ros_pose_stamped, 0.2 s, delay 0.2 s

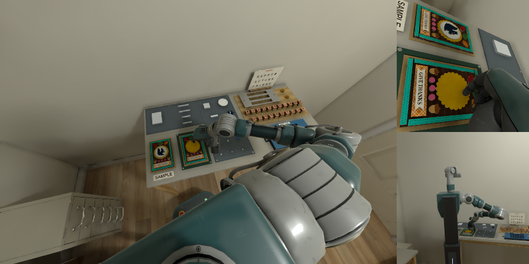R 359 -180 34, -3 -3 -100, 71 70 -5, 43, tips 15 7 125, 15 87 125, 6 43 74, -10 40 66, -22 39 60. Base. Head -28 60. Camera 110 -35 666, 44 -23 -87, -46 -89 0
pose: {position: {x: 0.3587, y: -0.1802, z: 0.0342}, orientation: {x: -0.388, y: -0.921, z: 0.023, w: 0.009}}
gripper: {position: 0.0433}
thumb: {thumb_x: 0.0151, thumb_y: 0.0067, thumb_z: 0.1246}
index: {index_x: 0.0147, index_y: 0.0870, index_z: 0.1255}
middle: {middle_x: 0.0057, middle_y: 0.0431, middle_z: 0.0741}
ring: {ring_x: -0.0099, ring_y: 0.0401, ring_z: 0.0661}
little: {little_x: -0.0215, little_y: 0.0388, little_z: 0.0596}
base: {forward: 0.0000, left: 0.0000, turn_left: 0.000}
head: {pan: -0.482, tilt: 1.055}

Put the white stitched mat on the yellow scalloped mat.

pose: {position: {x: 0.4054, y: -0.2441, z: 0.0392}, orientation: {x: -0.388, y: -0.921, z: 0.019, w: 0.009}}
gripper: {position: 0.0342}
thumb: {thumb_x: 0.0151, thumb_y: 0.0126, thumb_z: 0.1246}
index: {index_x: 0.0147, index_y: 0.0794, index_z: 0.1255}
middle: {middle_x: 0.0057, middle_y: 0.0433, middle_z: 0.0735}
little: {little_x: -0.0213, little_y: 0.0387, little_z: 0.0596}
base: {forward: 0.0000, left: -0.0001, turn_left: 0.000}
